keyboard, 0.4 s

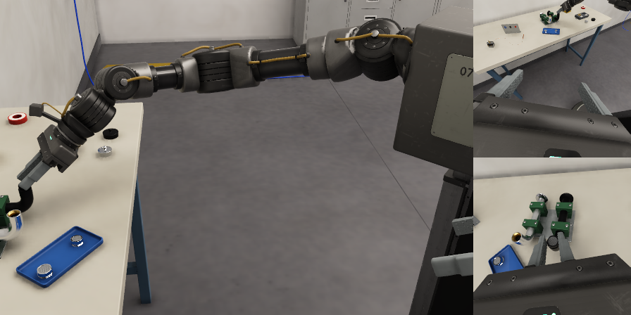R -449 611 907, -70 62 -35, -45 0 89, 23. L 271 418 482, -75 54 38, 54 18 82, 110. Camera 717, 0 52 85, 100 -1 0

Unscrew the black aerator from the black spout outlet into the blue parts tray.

R> a1 r1 w1 q18 x23
